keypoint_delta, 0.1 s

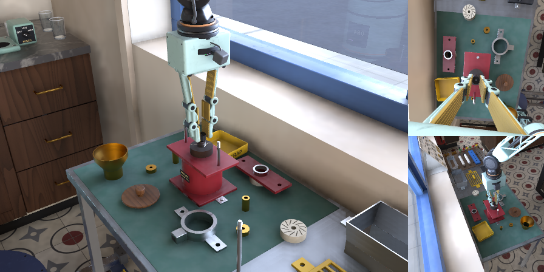R -19 508 933, 0 100 0, -84 0 -54, 22. Base. Camera 677, -1 49 87, 100 2 0

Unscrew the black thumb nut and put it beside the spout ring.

R500500500477500493524500506 B500500500
